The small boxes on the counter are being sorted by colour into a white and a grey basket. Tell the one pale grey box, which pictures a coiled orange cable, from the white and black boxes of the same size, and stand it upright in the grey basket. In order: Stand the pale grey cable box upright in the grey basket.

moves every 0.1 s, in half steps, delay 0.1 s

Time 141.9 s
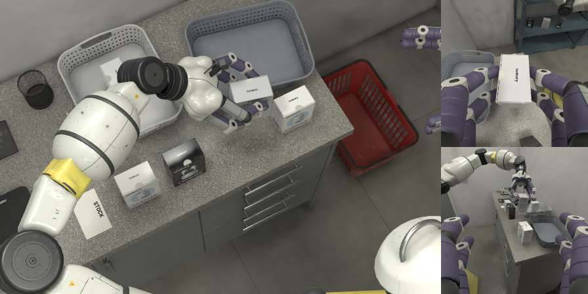C569 R626865437403518487485493599202t529383735i529616735m471616735r471384735e743931369 L520881436572567516522499403054t529539734i529459734m471459734r471538734e408811317

hold
L501500503
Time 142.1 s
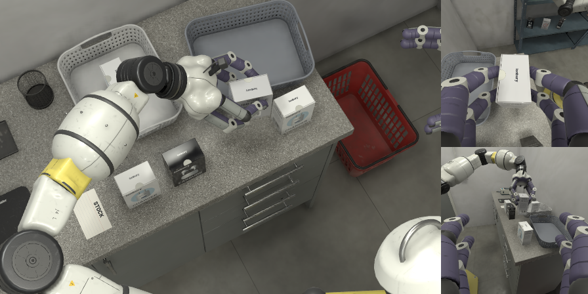C569 R626865437403518487485493599202t529383735i529616735m471616735r471384735e743931369 L520881436572567516522499403054t529539734i529459734m471459734r471538734e408811317

L501498521502498501500
L501494543500496500500
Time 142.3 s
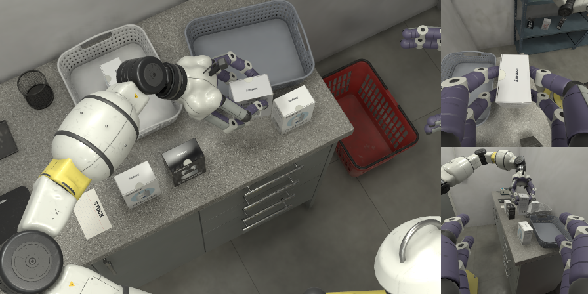C569 R626865437403518487485493599202t529383735i529616735m471616735r471384735e743931369 L520881437572567517523500403054t529539734i529459734m471459734r471538734e408811317

L503492575500492500500
L503496597500488500500
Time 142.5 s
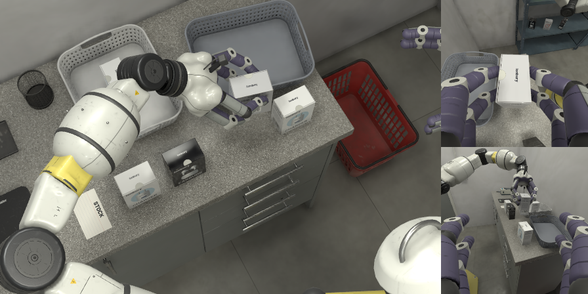C569 R626865437403518487485493599202t529383735i529616735m471616735r471384735e743930369 L520880440572567518524500403054t529539734i529459734m471459734r471539734e410811319

L504500609502482501500
L505502612503478499500
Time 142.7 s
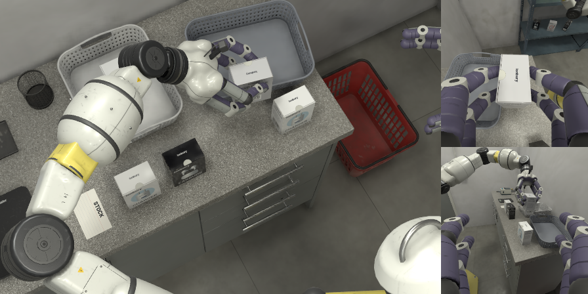C569 R626865437403518487485493599202t529383735i529616735m471616735r471384735e743930369 L520880450572567519527499404054t529539734i529459734m471459734r471538734e414809326

L503510611503478499500
L503522611503476499500
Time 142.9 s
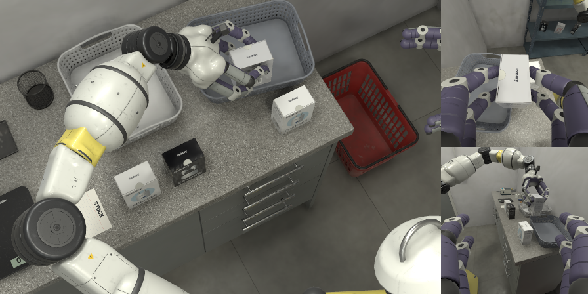C569 R626865437403518487485493599202t529383735i529616735m471616735r471384735e742930369 L521880462570567524533499406054t529539734i529459734m471459734r471538734e419809333

L503538606504476502500
L504556596504476502500e541506549
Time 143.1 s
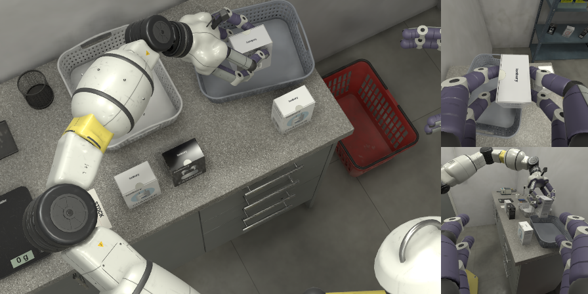C569 R626865437403518487485493599202t529383735i529616735m471616735r471384735e742930369 L521882474569567528540498408054t529539734i529459734m471459734r471538734e424809340

L503576575504478500500e529516541
L501596556504482500500
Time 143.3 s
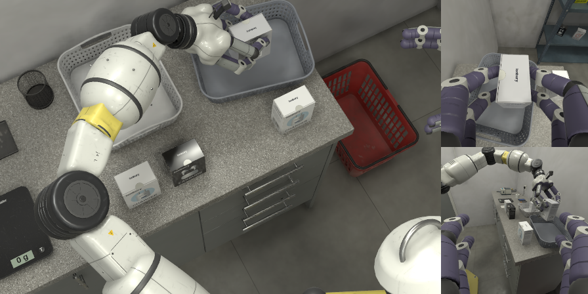C569 R626865437403518487485493599202t529383735i529616735m471616735r471384735e742930369 L522887484566567533546498411054t529539734i529459734m471459734r471538734e429810346

L497608534504486500500
L498610517
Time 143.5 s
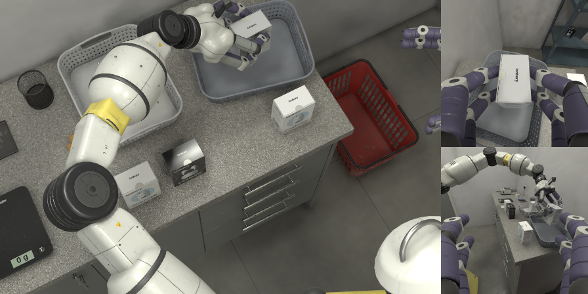C569 R626865437403518487485493599202t529383735i529616735m471616735r471384735e743931369 L522897491564567537551498414054t529539734i529459734m471459734r471538734e432813351

L497594505504494502500
L497572501
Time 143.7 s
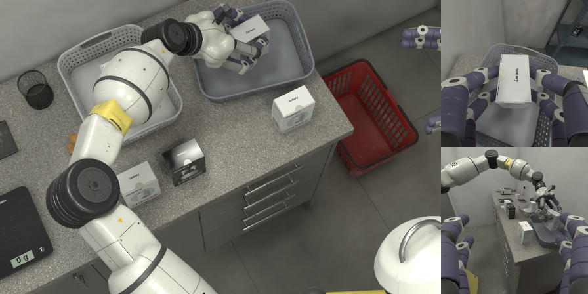C569 R626865437403518487485493599202t529383735i529616735m471616735r471384735e743931369 L522908493563567539553499415054t529539734i529459734m471459734r471538734e431819354

L499546497
L499530497
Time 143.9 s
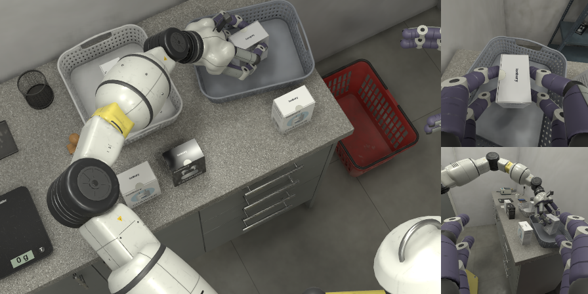C569 R626865437403518487485493599202t529383735i529616735m471616735r471384735e743931369 L522916494563567540554500416054t529539734i529459734m471459734r471538734e431822355

L498514499
L498504499
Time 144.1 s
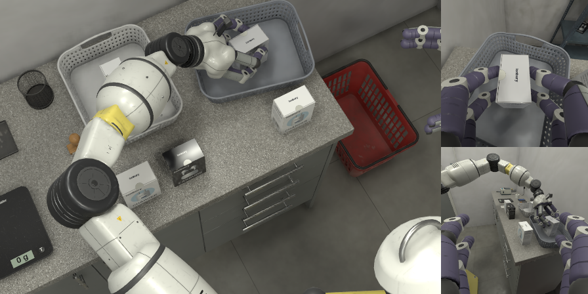C569 R626865437403518487485493599202t529383735i529616735m471616735r471384735e743931369 L522920493562567541555500416054t529539734i529459734m471459734r471538734e430824355

hold
hold
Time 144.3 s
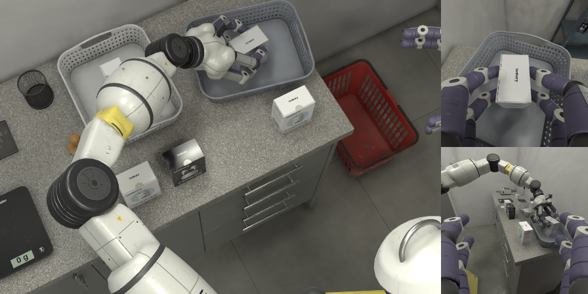C569 R626865437403518487485493599202t529383735i529616735m471616735r471384735e743931369 L522920493562567541555500416054t529539734i529459734m471459734r471538734e430824355

Lt500494499i500509498m500508498r500491498
Lt500498499i500504499m500503499r500496499
Lt500501500i500499500m500499500r500501500
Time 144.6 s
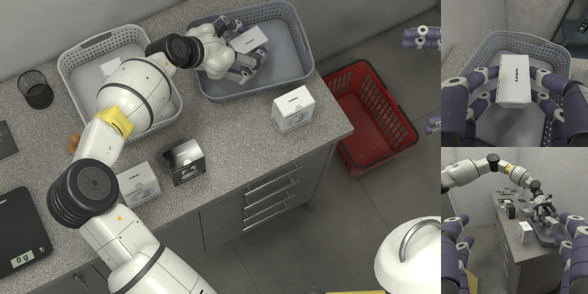C569 R626865437402518487485493599202t529383735i529616735m471616735r471384735e743931369 L522920493562567541555500416055t529540734i529459734m471458734r471539734e430824355

Lt500503500i500497500m500497500r500503500
Lt500504500i500496500m500496500r500505500
Lt500515500i500486500m500486500r500516500
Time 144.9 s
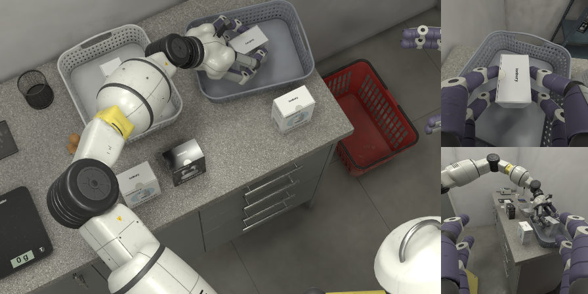C569 R626865437402518487485493599202t529383735i529616735m471616735r471384735e743931369 L522920493562567541555500416059t529542734i529457734m471456734r471541734e430824355

Lt500521500i500480500m500481500r500522500
hold
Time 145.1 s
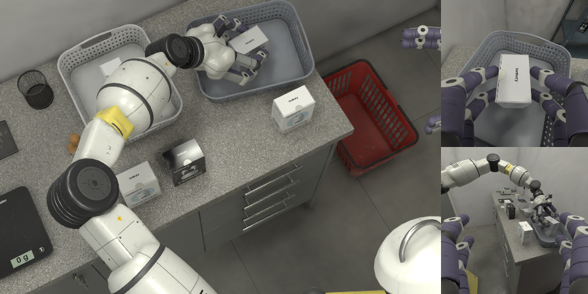C569 R626865437402518487485493599202t529383735i529616735m471616735r471384735e743931369 L522920493562567541555500416076t529551734i529449735m471449734r471550735e430824355

Li500491500
Lr500503500
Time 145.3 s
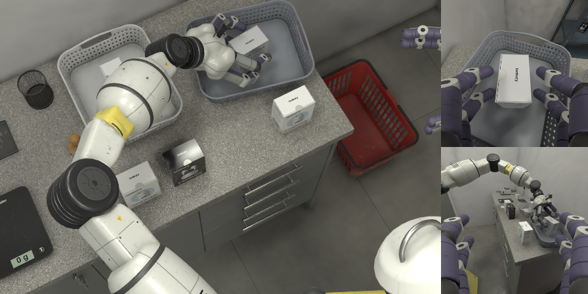C569 R626865437402518487485493599202t529383735i529616735m471616735r471384735e743931369 L522920493562567541555500416099t529562734i529438735m471438734r471562734e430824355

L500498500
L493486496
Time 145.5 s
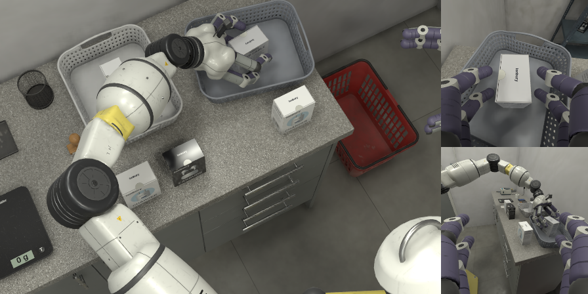C569 R626865437403518487485493599202t529383735i529616735m471616735r471384735e743931369 L522920493562567541555500416101t529563734i529437735m471437734r471563734e430824355

L485468490
L469444481
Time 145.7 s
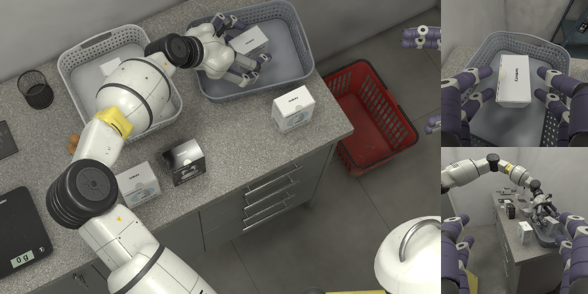C569 R626865437402518487485493599202t529383735i529616735m471616735r471384735e743931369 L521919493562567541555500416101t529563734i529437735m471437734r471563734e430824355

L459426471
L450414466
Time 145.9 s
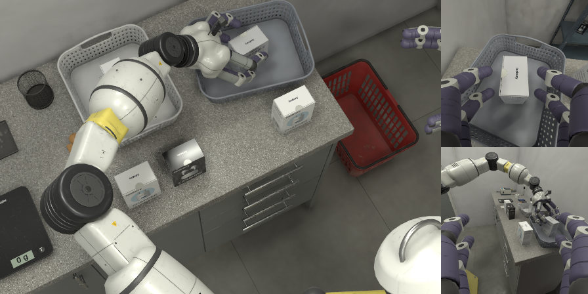C569 R626865437402518487485493599202t529383735i529616735m471616735r471384735e743931369 L517912491562567541555500417101t529563734i529437735m471437734r471563734e428821351

L446410465e474460445
L446414465e476462446
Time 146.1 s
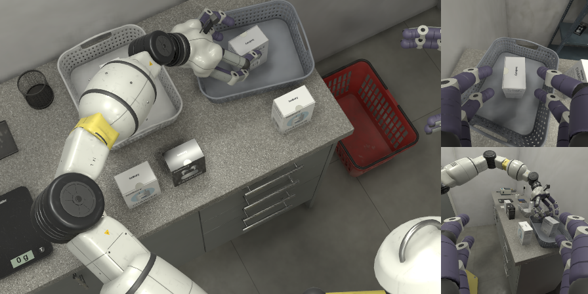C569 R626865437402518487485493599202t529383735i529616735m471616735r471384735e743931369 L512903487562566542555501417101t529563734i529437735m471437734r471563734e424817346

L448420465e477470451
L456436472e484478461
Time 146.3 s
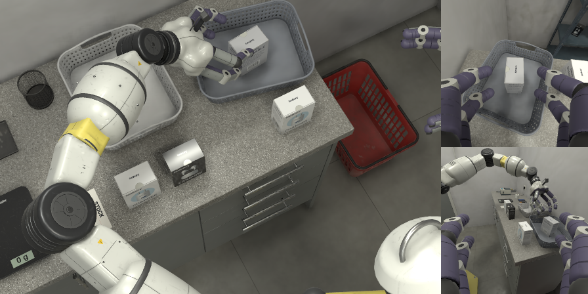C569 R626865437402518487485493599202t529383735i529616735m471616735r471384735e743931369 L506894483562566542555501417101t529563734i529437735m471437734r471563734e421813339

L469458481e490488475
L487480491e496494489
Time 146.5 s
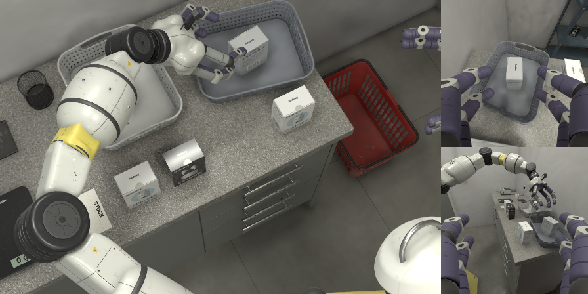C569 R626865437402518487485493599202t529383735i529616735m471616735r471384735e743931369 L502888480562567542555501417101t529563734i529437735m471437734r471563734e419811334

Le500498500
L500500500
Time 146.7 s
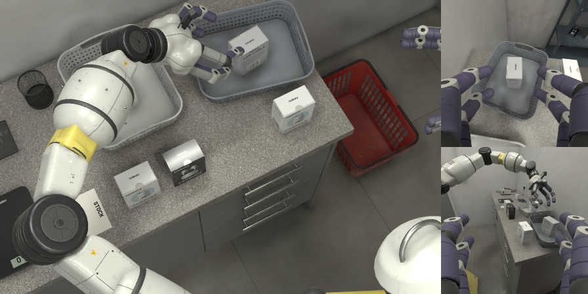C569 R626865437402518487485493599202t529383735i529616735m471616735r471384735e743931369 L501886480562567541555500416101t529563734i529437735m471437734r471563734e418810333

hold
hold
